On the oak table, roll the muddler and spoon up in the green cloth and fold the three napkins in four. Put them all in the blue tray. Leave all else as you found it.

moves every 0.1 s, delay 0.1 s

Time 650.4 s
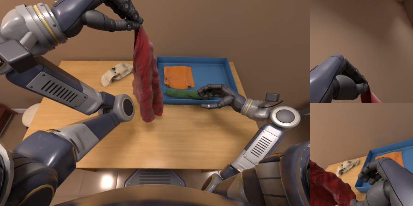C560 R546612319407537500500500600046t515516624i521577625m504578625r488579622l472580609e551632241 L490541321574558533463576447000t516457625i519448626m505454625r487453622l472451610e468602302 E500560

hold
hold
R497499500500501500500 L497499500501498500500
R494498501i500499500r500499500 L494498503501495501500e489502502
R491498502500502500500i499500500m500499500 L491498505501492501500e481503503
R490498502500503501500i499500500 L489498506501490502500e479503504
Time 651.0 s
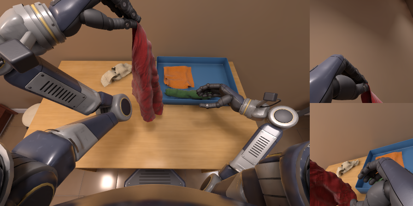C560 R544612320407537501501500600046t515516624i521577625m504578625r488578622l472580609e549632241 L488541323572559537465577446000t516457625i519448626m505454625r487453622l472451610e466602302 E500560

R488497503500503501500i500501500 L488498507501489502500i500519492e478501504
R487497503500503500500t500501500i501499500 L488498508501488502500e477500504
R487497503500503500500i501500500 L488498509501487503500e477499505
R486496504501504501500 L487497509501486503500e478497505
R485497504501504501500 L486497509500485503500e484495505
